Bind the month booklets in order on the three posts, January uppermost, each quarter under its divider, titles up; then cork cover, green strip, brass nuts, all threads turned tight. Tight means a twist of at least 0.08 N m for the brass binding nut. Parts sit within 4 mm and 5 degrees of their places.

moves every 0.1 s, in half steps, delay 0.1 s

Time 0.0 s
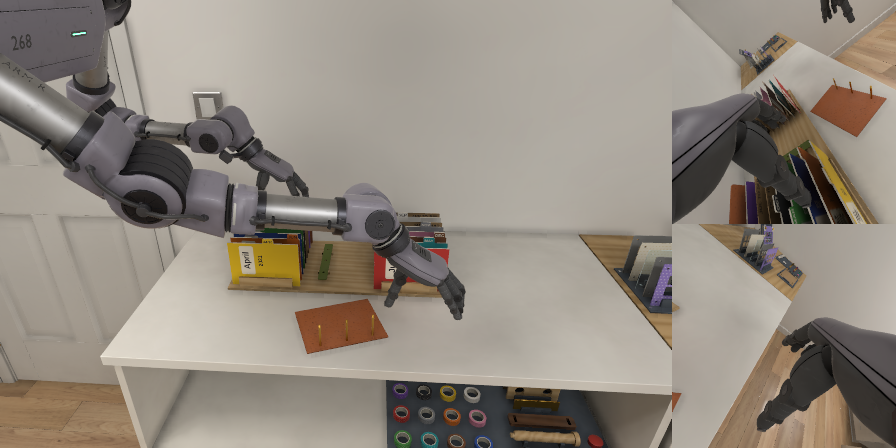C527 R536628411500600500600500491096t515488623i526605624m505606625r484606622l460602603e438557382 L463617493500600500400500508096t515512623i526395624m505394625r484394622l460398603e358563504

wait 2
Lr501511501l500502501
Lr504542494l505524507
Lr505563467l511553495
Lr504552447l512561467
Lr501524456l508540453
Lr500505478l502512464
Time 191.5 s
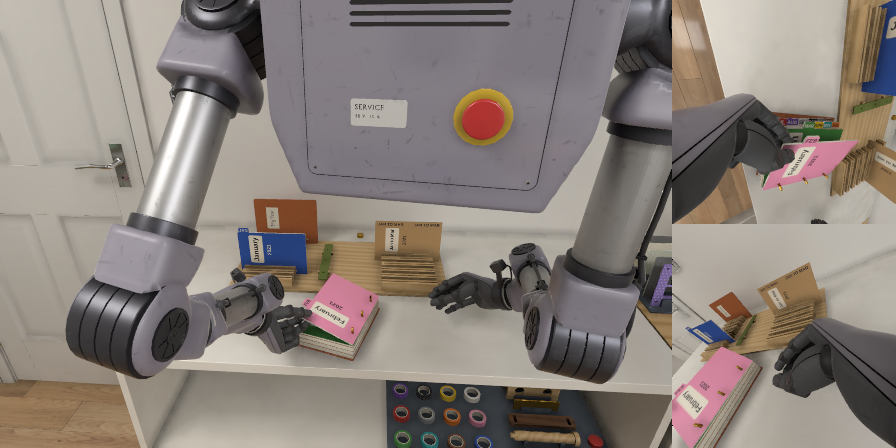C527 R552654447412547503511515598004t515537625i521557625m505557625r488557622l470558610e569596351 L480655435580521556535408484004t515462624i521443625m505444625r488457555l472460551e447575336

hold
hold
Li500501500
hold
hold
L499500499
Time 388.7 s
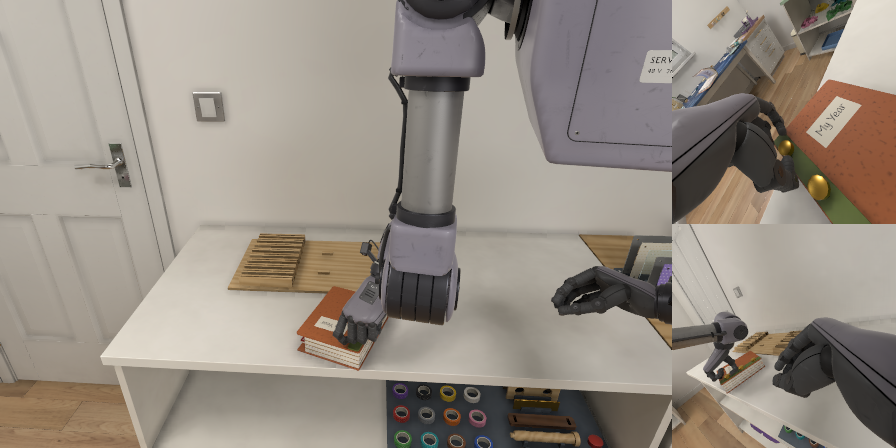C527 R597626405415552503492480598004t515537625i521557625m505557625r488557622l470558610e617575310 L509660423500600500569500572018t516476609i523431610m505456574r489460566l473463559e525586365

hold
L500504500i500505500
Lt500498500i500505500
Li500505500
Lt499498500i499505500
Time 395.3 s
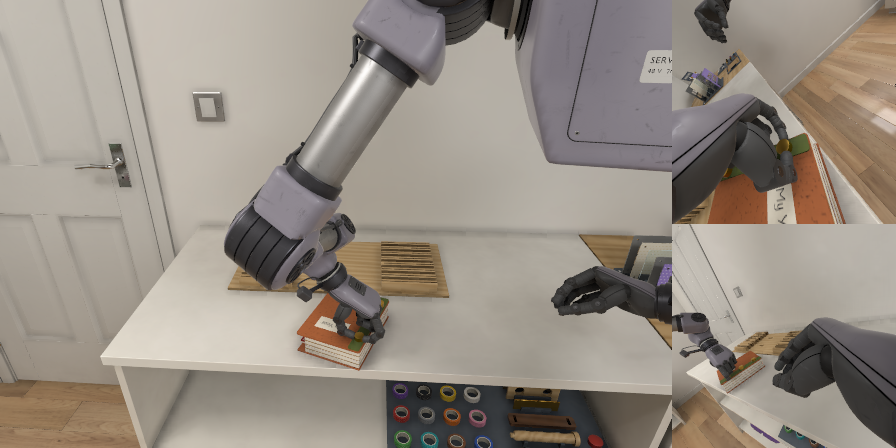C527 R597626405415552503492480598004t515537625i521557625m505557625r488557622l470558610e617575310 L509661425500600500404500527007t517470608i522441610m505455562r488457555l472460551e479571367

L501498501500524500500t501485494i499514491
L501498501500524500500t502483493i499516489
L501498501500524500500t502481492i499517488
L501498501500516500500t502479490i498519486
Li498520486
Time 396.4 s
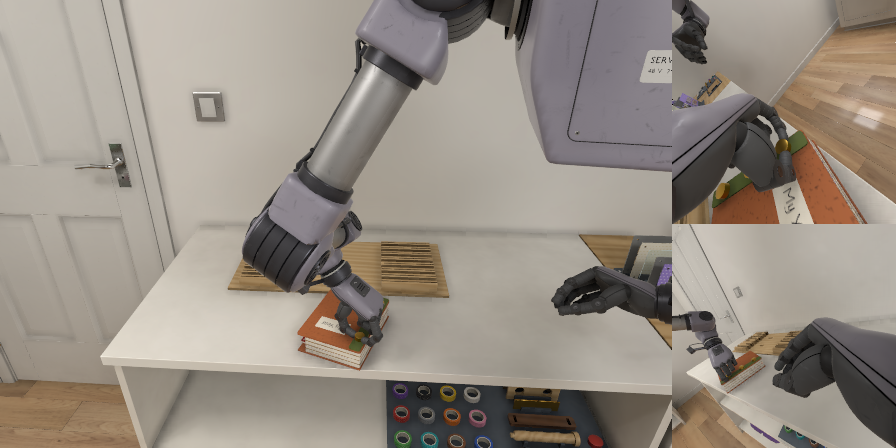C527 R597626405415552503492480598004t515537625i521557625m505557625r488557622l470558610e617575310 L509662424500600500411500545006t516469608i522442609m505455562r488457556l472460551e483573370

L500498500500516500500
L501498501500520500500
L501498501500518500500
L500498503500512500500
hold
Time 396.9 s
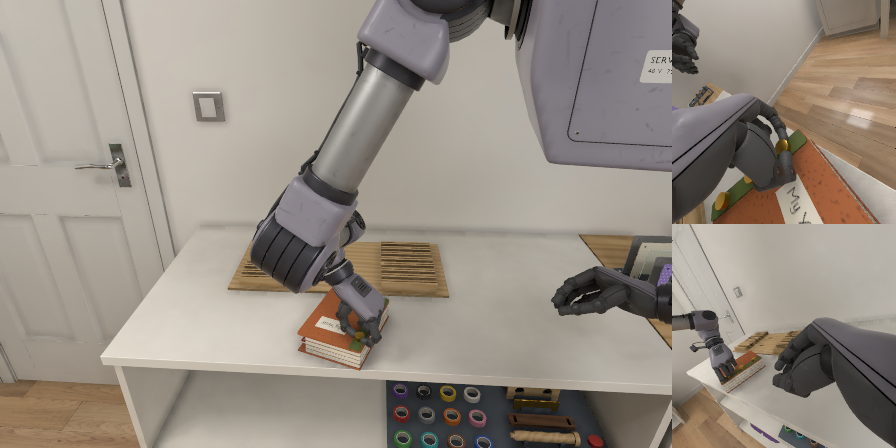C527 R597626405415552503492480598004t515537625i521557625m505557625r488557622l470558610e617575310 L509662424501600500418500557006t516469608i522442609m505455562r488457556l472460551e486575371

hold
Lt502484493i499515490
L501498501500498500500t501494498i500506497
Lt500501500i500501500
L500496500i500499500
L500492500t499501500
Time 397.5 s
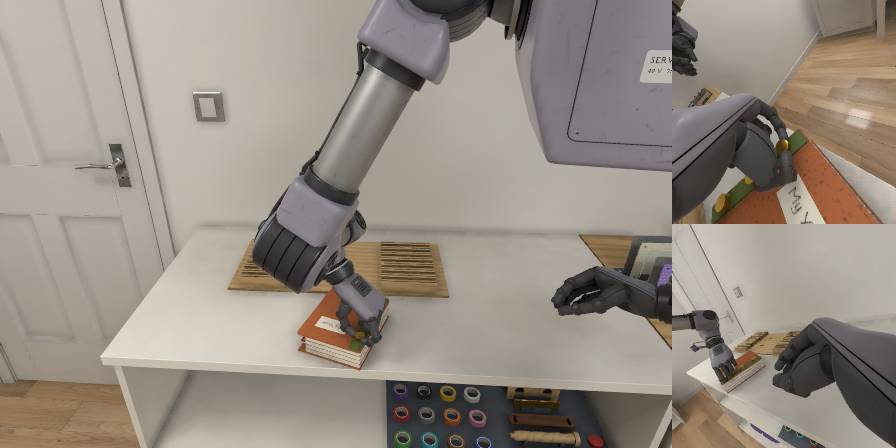C527 R597626405415552503492480598004t515537625i521557625m505557625r488557622l470558610e617575310 L510662424501600500417500556007t517471609i522441610m505455562r488457556l472460551e485575371

L500484500i500500499
L500464500t500502500i500498499
L501446499t500506499i501492499m500501503r500501503l500501502
L507428490499498501500t500509500i501489500m500501506r500503506l500501504
L516416482t500509499i501488500r500503507l500501504
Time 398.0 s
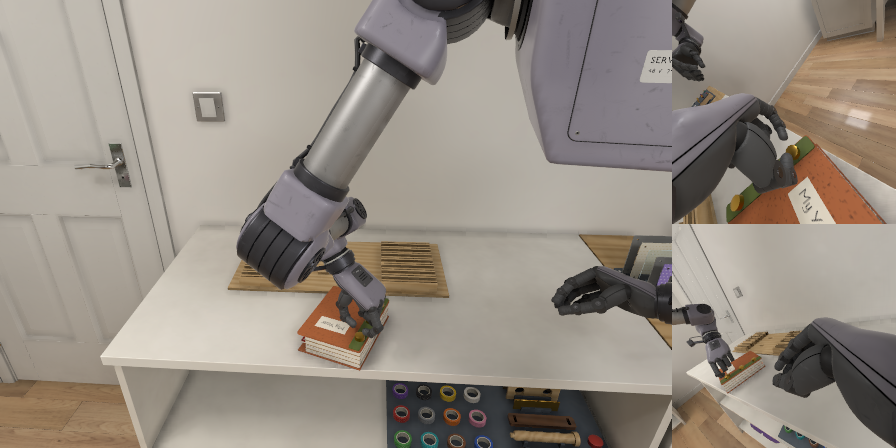C527 R597626405415552503492480598004t515537625i521557625m505557625r488557622l470558610e617575310 L510654424500600500418500557012t516474609i522438609m505456563r488457556l472460551e480571369

L520418478t499511504i501488501m500500506r500502506l500501505
L518434481t500507503i501492502m500500506r500500505l500501504
L514448485t500503502m500500505r500500503l500501504
L508464491t500500499
L505482494m500500502
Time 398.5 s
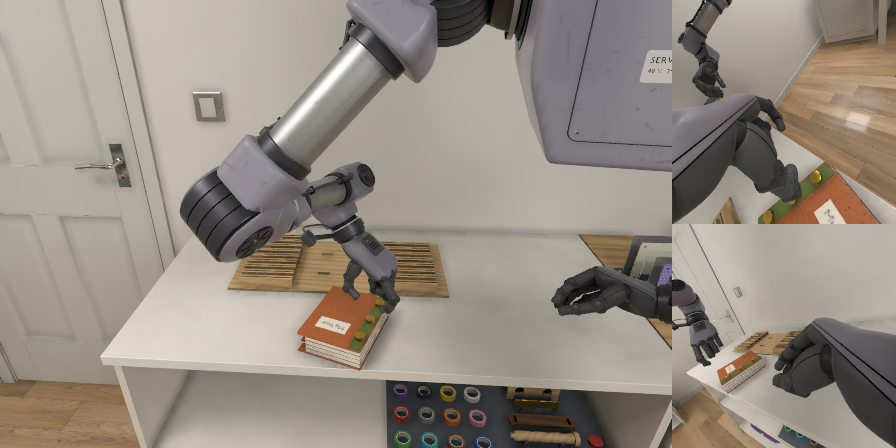C527 R597626405415552503492480598004t515537625i521557625m505557625r488557622l470558610e617575310 L514634420500600500417499556032t516486611i524422611m505456572r489460565l473462558e466559367

hold
L500500500
hold
hold
hold
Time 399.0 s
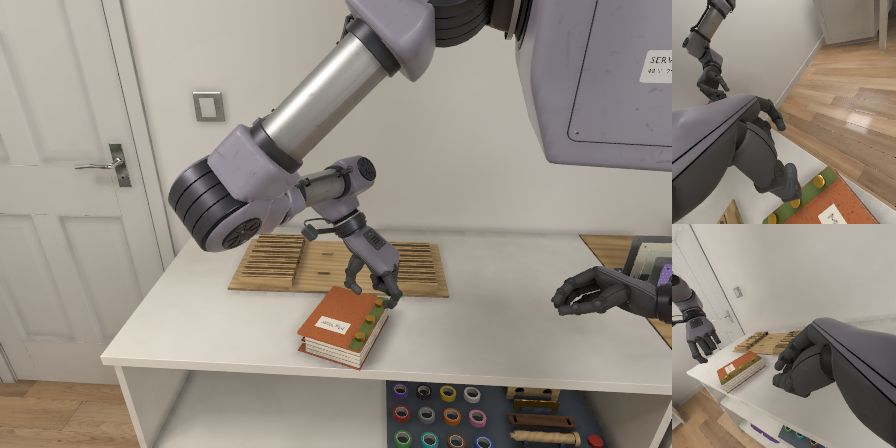C527 R597626405415552503492480598004t515537625i521557625m505557625r488557622l470558610e617575310 L515632419500600500417500556032t516486610i524422611m505456574r489460566l473462559e464557367

hold
hold
hold
hold
hold
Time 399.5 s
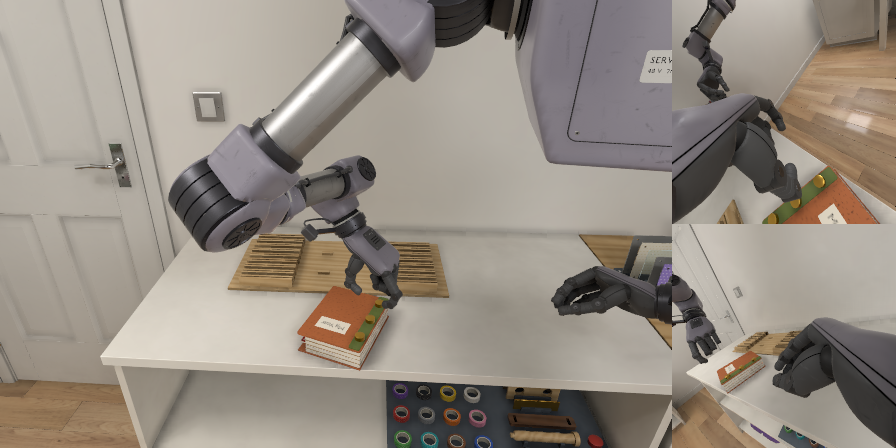C527 R597626405415552503492480598004t515537625i521557625m505557625r488557622l470558610e617575310 L515632419500600500417500556032t516486610i524422611m505456574r489460566l473462559e464557367

hold
hold
hold
hold
hold
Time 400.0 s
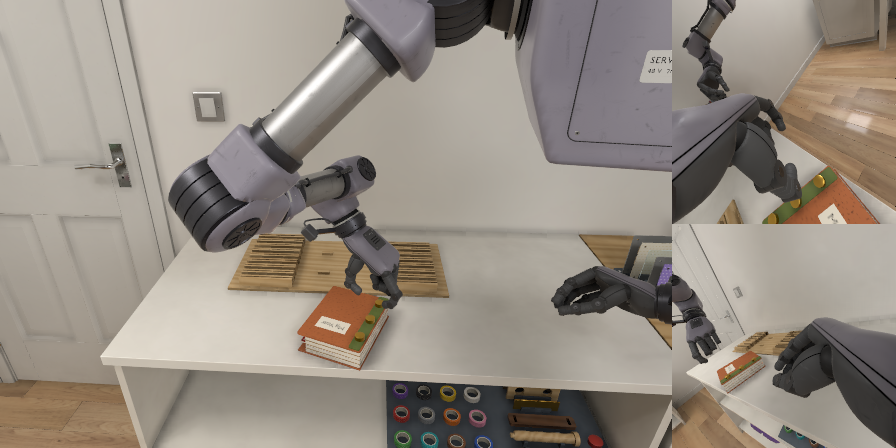C527 R597626405415552503492480598004t515537625i521557625m505557625r488557622l470558610e617575310 L515632419500600500417500556032t516486610i524422611m505456574r489460566l473462559e464557367

done
